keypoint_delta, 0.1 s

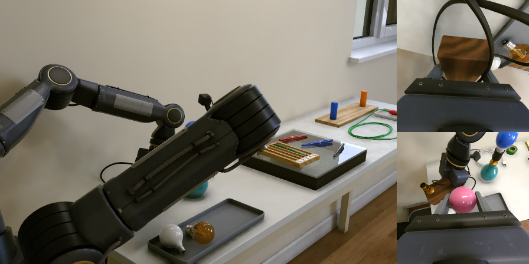R -11 474 1170, -42 70 57, 80 0 60, 58. L -124 600 1203, -23 86 -45, 89 0 -45, 80. Camera 696, 1 33 94, 100 -2 0

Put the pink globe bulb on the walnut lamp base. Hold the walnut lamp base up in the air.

R482488460482456529475457524 L512479490514499510521499474
